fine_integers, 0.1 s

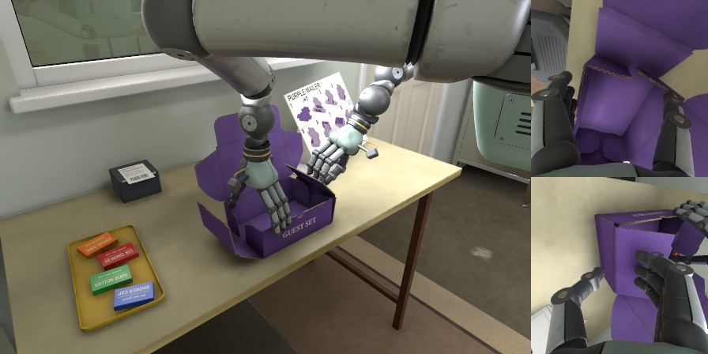R 476 -99 111, 25 55 -80, 5 82 58, 43, tips 0 -31 145, 23 30 146, 0 30 147, -23 30 147. L 518 120 86, 3 1 -100, 99 10 3, 126, tips 0 76 145, 23 -74 146, 0 -74 146, -23 -74 147. Base. Camera 35 621 544, 59 -66 -46, -75 -66 -2
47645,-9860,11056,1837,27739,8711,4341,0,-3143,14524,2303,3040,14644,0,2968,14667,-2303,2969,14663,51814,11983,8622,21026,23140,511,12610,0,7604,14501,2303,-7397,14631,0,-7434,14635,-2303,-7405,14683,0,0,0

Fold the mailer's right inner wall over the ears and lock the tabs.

48199,-7722,10339,2047,28047,7830,4810,0,-3443,14524,2303,3640,14644,0,3268,14667,-2303,3269,14663,51613,12125,8027,21159,23345,125,11753,0,6414,14949,2303,-7373,14617,0,-7323,14690,-2303,-6871,14908,1,5,1
